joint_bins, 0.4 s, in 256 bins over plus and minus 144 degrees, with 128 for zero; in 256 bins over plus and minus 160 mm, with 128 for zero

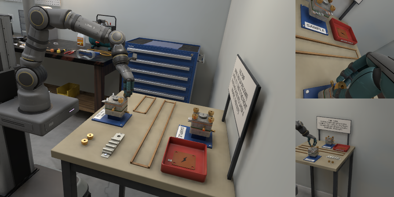R joints -16 10 -8 96 -35 57 72, 523 -9 105, 0 0 -100, 67 -74 0, 11, tips 11 25 104, 18 47 105, 3 51 105. Torso joints 424. Base. Camera 788 -735 420, -22 89 -39, 96 28 9

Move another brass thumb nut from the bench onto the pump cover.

128 128 128 128 128 128 128 59 126 116 130 129 137 130 128 136 130 128 128 128 128
